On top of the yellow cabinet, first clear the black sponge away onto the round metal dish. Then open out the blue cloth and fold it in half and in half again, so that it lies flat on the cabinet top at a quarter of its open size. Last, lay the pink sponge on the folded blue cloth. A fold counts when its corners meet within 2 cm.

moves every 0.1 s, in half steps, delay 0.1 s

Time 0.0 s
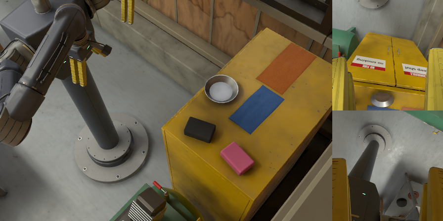C560 R415739432500600500458500409110e374705360 L449748508500600500542500591110e505721566

hold
L503502493500494500500
L508506484500486500500
L519512464499470498500
L529520445498452497497
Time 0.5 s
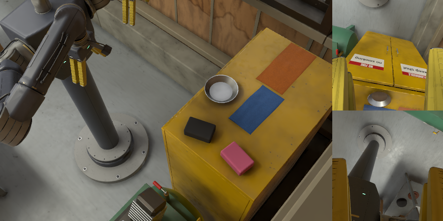C560 R415739432500600500458500409110e374705360 L451748506500600500536500593110e505721565

L538526429495438496500
L544530417494428495500
L547532410494424495500
L547532408494422495496
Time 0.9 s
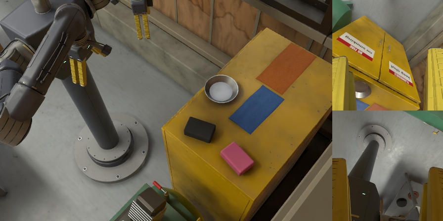C560 R415739432500600500458500409110e374705360 L459754491503600498490502599107e507724557

L548532409491422494500e509528437
L549532411489422495500e508534438
L548532409489422495500e506534439
L547532410489422495497e502532437
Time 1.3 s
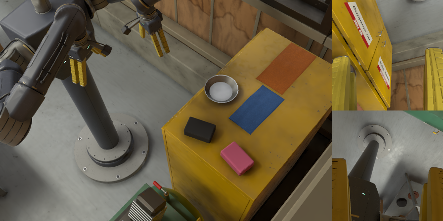C560 R415739432500600500458500409110e374705360 L469761472507600497438507579104e509730544

L547532410488422496500
L547532410488422496500
L548532409487422495500e494518443
L547532408485422496496e492510447
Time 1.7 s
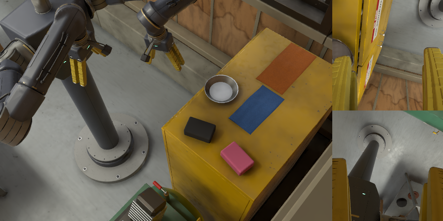C560 R415739432500600500458500409110e374705360 L479767454512599495406512532101e509736531

L548532409483422497500e492514447
L548532409484424499500e489516444
L548530409483424497500e487520440
L547530410482422498497e484518440
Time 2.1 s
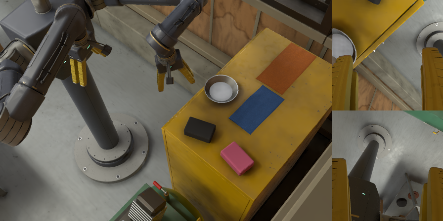C560 R415739432500600500458500409110e374705360 L489774435516599494404514477097e507739519

L547532410480424500500e481522440
L548532409480424500500e480520438
L546530413480428500500e478518437
L541526419482434498500e477512443
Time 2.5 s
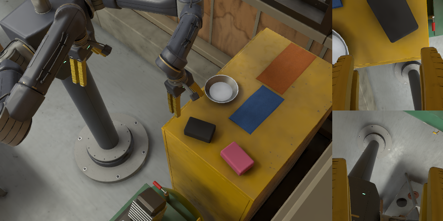C560 R415739432500600500458500409110e374705360 L499781416520598492431508428095e503742506

L532522438484448499500e479508453
L521514458489464498497
L512506479492480499500
L506500491
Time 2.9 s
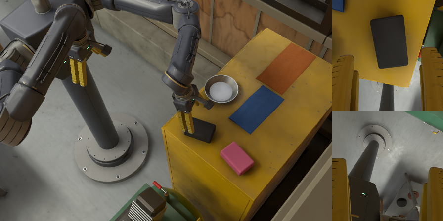C560 R415739432500600500458500409110e374705360 L505785405523597491459501409095e499744495

hold
hold
hold
hold
L502510499
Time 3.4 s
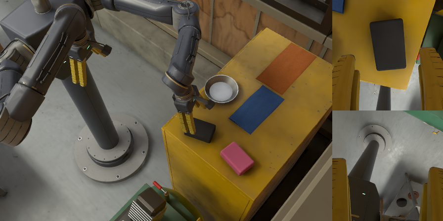C560 R415739432500600500458500409110e374705360 L505785404524597489460500408092e499745495

L505522497500500500494e499504498
L511544492500498500500
L515560490500498500500
L515568490
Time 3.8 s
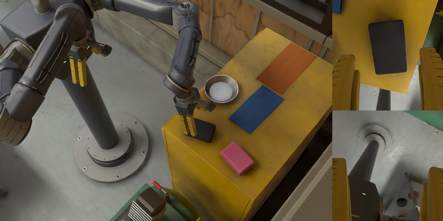C560 R415739432500600500458500409110e374705360 L506789404524597490461500408092e499747495

L516562491500500500492
L511546495
L508528497500500500474
L504514499
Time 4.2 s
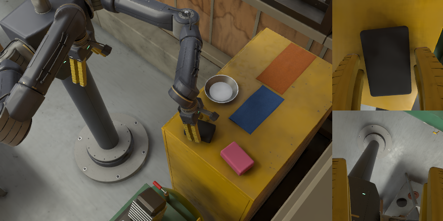C560 R415739432500600500458500409110e374705360 L509802402524597490461500408081e499755493

hold
L500502500
hold
hold
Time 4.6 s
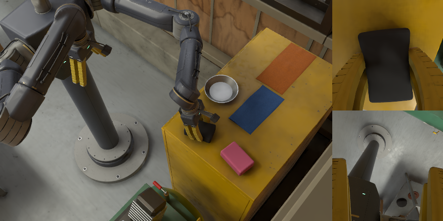C560 R415739432500600500458500409110e374705360 L510804402524597490461500408058e499756493

L500490500500500500496
L500476500
L500450503
L503430508
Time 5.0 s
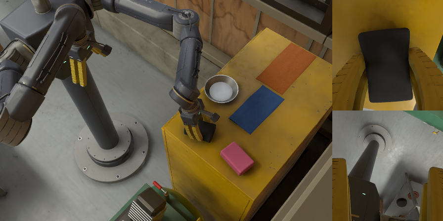C560 R415739432500600500458500409110e374705360 L510802402524597490461500408058e499754493

L516430530500506500500
L529444555500512500500
L543470577500516500500
L547492587501520502500
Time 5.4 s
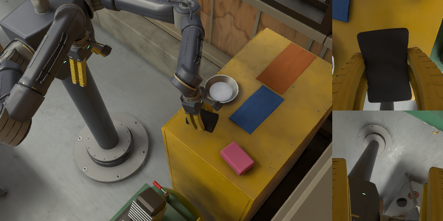C560 R415739432500600500458500409110e374705360 L513788408524597489457500410057e501745499

L548506591501522502500
L549508593500520500500
L548508591500520500500
L547508590501520502500
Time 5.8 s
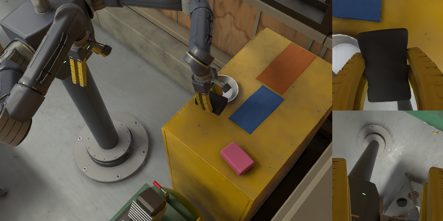C560 R415739432500600500458500409110e374705360 L523788426522596485444500417057e508746520

L545508584501518502500
L538506574500516500500
L528504554500512500500
L516504533
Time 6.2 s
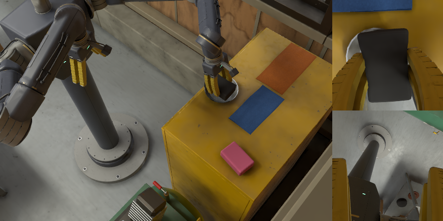C560 R415739432500600500458500409110e374705360 L532790444519597483434500425057e511748539

L508502514503502500500
L502500503502502499500
L500500500
hold
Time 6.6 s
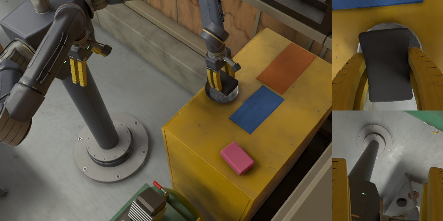C560 R415739432500600500458500409110e374705360 L534790448519597483431500427057e512748543

hold
L502508499
L502518499
L500532497
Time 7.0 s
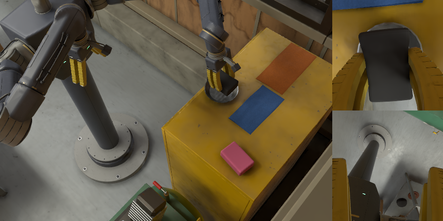C560 R415739432500600500458500409110e374705360 L534791448519597482431500428057e512748543

L500540497
L500534497
L501524502
L505510507
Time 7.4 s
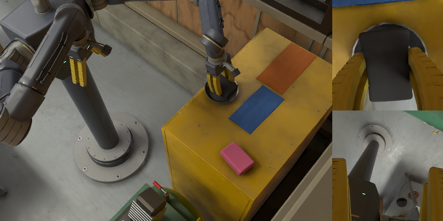C560 R415739432500600500458500409110e374705360 L534798448519597483431500428057e512752543

L512506514
L518502519
L522502524
L521502522
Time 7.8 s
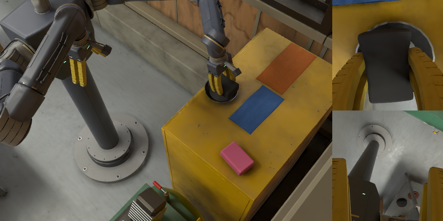C560 R415739432500600500458500409110e374705360 L536799450519597482431500428057e512753545

L516502518
L510502510
hold
hold
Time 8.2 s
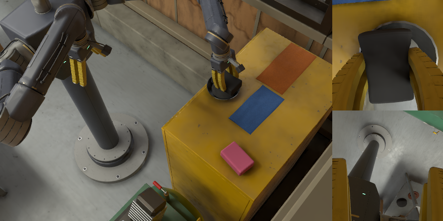C560 R415739432500600500458500409110e374705360 L539799454519597482431500428057e512753548

hold
L505500507
L509502513
L513502515
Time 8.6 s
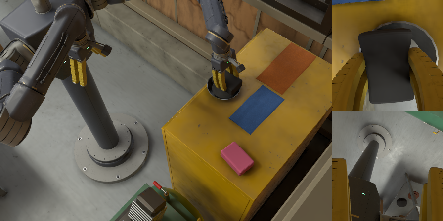C560 R415739432500600500458500409110e374705360 L540799455519597482431500428057e512753549

L512502514
L507498507
L501496502
L494498492
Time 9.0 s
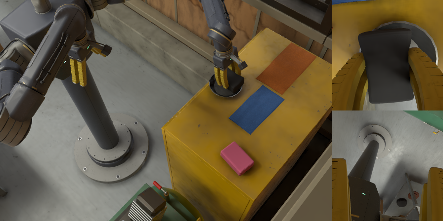C560 R415739432500600500458500409110e374705360 L542799457519597482431500428057e512753551

L488500486
L487502485
L489502488498500501524
L494504495
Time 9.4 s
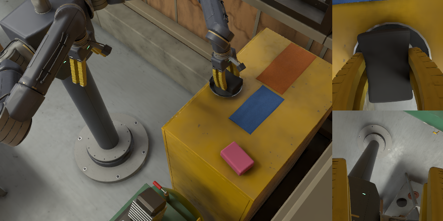C560 R415739432500600500458500409110e374705360 L540799455519597482431500427057e512753549

L499504498
L500504500
hold
hold
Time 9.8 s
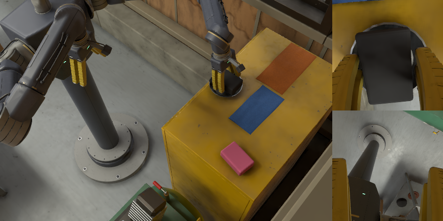C560 R415739432500600500458500409110e374705360 L539799454519597482431500427082e512753549

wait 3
L498486501
L498470501500500500504
L500444497
L507428490500500500510
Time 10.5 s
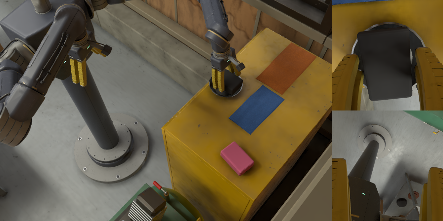C560 R415739432500600500458500409110e374705360 L539796454519597482431500427082e512752549

L532444462
L557474435502500499516e496484415
L570504416
L568516412498502497504
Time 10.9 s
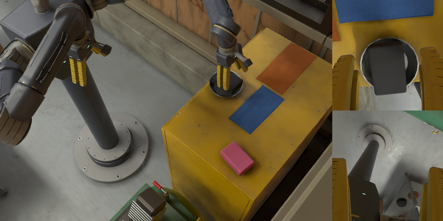C560 R415739432500600500458500409110e374705360 L546786447518597482431500428098e511745539

L563524416495504493500
L554526425494502492500
L540522442495502493500
L523514464497502495500
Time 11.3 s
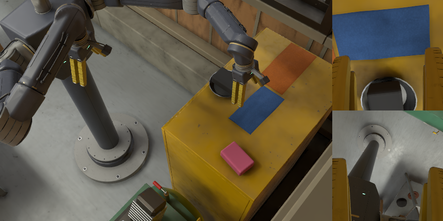C560 R415739432500600500458500409110e374705360 L559789430520596480430500429103e508747518

L512508482
hold
hold
hold
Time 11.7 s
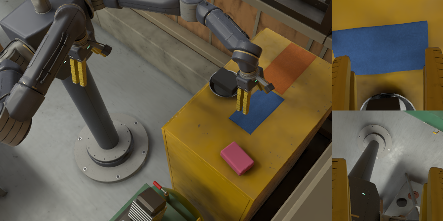C560 R415739432500600500458500409110e374705360 L562791425521595479429500429103e506748512

L502508499
L504520495
L506538488
L510550483
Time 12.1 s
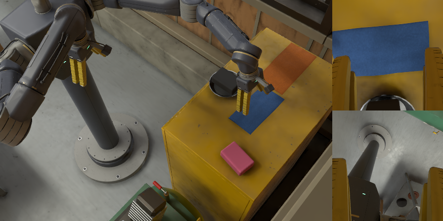C560 R415739432500600500458500409110e374705360 L562793425522595479429500429103e506749511

L511554485
L511548487
L507534493
L505522497
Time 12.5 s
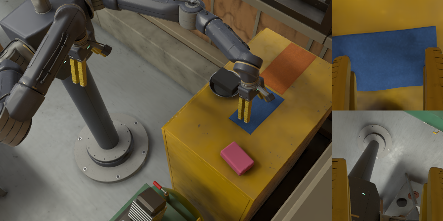C560 R415739432500600500458500409110e374705360 L564803422521595479429500429103e505755507

L503510498
hold
hold
L500502500
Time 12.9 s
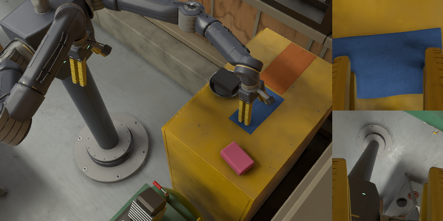C560 R415739432500600500458500409110e374705360 L565806421522595478429500429103e504756505

hold
hold
L500504500
L496506498
L488506494500502500500
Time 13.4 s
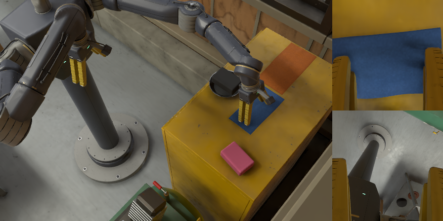C560 R415739432500600500458500409110e374705360 L565806421522595478429500429103e504756506

L477506489
L465506486500504500500
L457506484500506500500
L454506481500506500500
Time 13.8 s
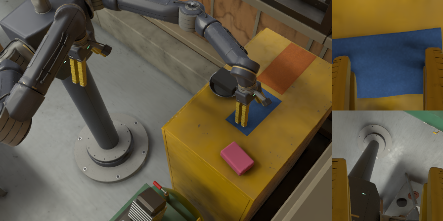C560 R415739432500600500458500409110e374705360 L561806419521595478428500430103e505757507

L454506481500506500500
L453506479500506500500
L456506482500506500500
L465506486503506500500
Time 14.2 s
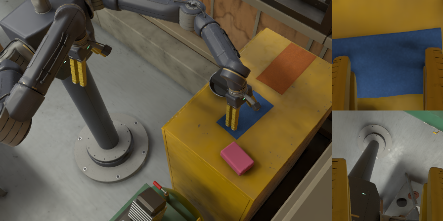C560 R415739432500600500458500409110e374705360 L552806415521595476425500434103e505757508

L476506490
L487506495500502500500
hold
hold
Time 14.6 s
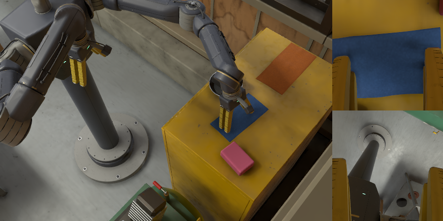C560 R415739432500600500458500409110e374705360 L546806413520595476423500436103e505757508

hold
R502500499500502500500 L497506500
R507504493500510500500 L489506495
R513510484500524500496 L476506490e498510497
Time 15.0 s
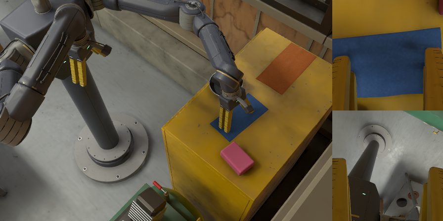C560 R415739432500600500457500410110e374705360 L546806413520595476423500436103e505757508

R527520469500548500500 L460506485
R540526457500568500492 L450506482
R548534446500584500500 L445506478
R551538441500594500490 L444506476501498502500
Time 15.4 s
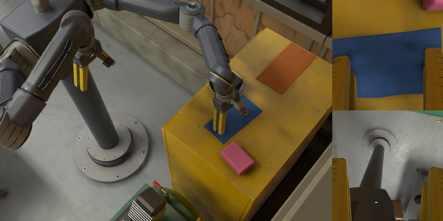C560 R420743426500600500431500427109e373708358 L539806410520595476423500436103e505758508

R554538437499598498500e502542482 L443506475500494500500
R555538436499598498495e506542484 L445506475502490499500
R554538437499596498500e508540487 L444506473502490499500
R555538436499596498496e509540489 L448506471500490500500
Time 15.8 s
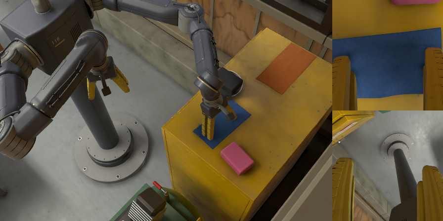C560 R431751414500600501401500488095e374716354 L528806406521595477426500433103e504758504

R556538438499598498500e513540491 L457506477501490502500
R555538439499598498496e514540492 L467504484
R555538439499598498500e517540496 L479494495502496499500
R555538439499596498496e518540497 L491480504500496500496
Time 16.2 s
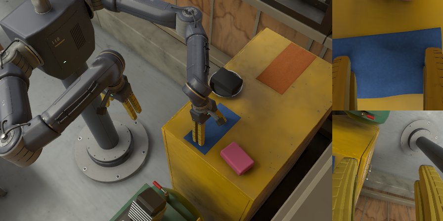C560 R443759400500600501417499556088e376725352 L519806401522595478430500428103e502758499

R551536441497596500500e522540499 L499460513500488503497
R550534442497598500495 L507450520499476508489
R555536439499598498500 L519456526499454516500
R560540435499598498495 L531472530500434520483
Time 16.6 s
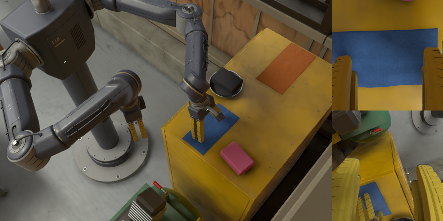C560 R454766388499600500474500596081e380733352 L518799403522596480437498422099e502753500

R563542440499598498500 L535482529499424523500
R564540449499598498495e539530517 L536484531499422523480
R567538470499596498500e545520522 L535486532501422522500
R570534487497596500496e552518529 L534490530503422518489
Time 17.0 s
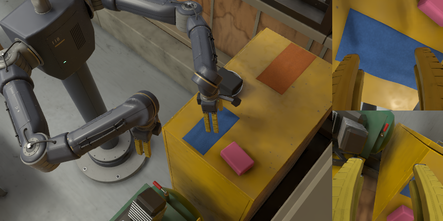C560 R466775376499600501543499590072e387741354 L525794409514598488485490402076e502751500

R569530507497598500500e557516535 L531492530503422515500
R569526522499598498495e559516539 L529494531505422514491
R572528532499598498500e562516546 L526494530505428514500
R575528540499596498495e567518553 L524496527505436511496
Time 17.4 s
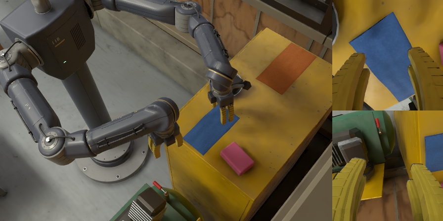C560 R480782376499600501592500540065e398744361 L532793416506600496542494409060e501749498

R577528543497598500500e569514559 L518498522503452508500
R576528542499596498496e568512565 L511498512503470505500
R571528538499590498500e560508563 Le499490498
R562524535499580498500e553506561 L500500500500496500500
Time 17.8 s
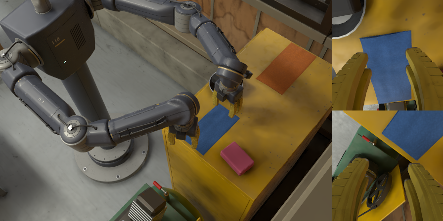C560 R496788384499600500596501471058e413747374 L535792420500600500572500430057e500749498

R546516526499558498500
R529510516499536498500 L501500502
R513504505499518498500
R504500502499506498497
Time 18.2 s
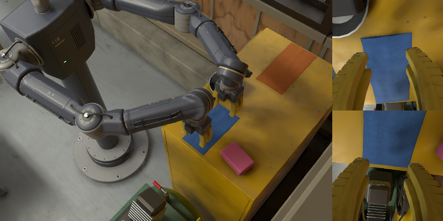C560 R506792390500600500574501433058e421748384 L536792420500600500573500432057e501748498

hold
hold
hold
hold
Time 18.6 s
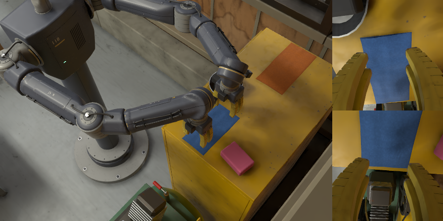C560 R507792390500600500572500431058e422748385 L536792420500600500573500431057e501748498

hold
hold
R500510500 L501508502
R501522502 L500520503
R502540503 L501540504
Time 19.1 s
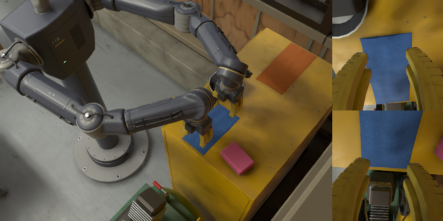C560 R506793390500600500572500431057e422749385 L536793420500600500573500431057e501748498

R502554506 L502554503500502500500
R501556504 L502556503
R500546503 L501546502
R500532500 L498532501
